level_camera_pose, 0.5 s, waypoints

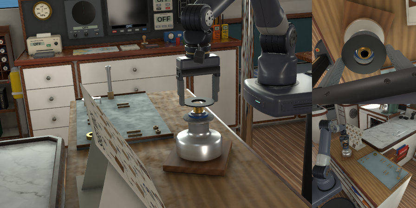R 101 325 1049, -1 100 0, -97 -1 -24, 87. Base. Camera 1368, -2 30 95, 100 6 0
R525581512499600500403499476087 B500500500

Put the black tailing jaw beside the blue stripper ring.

R525581513499600500403499476081
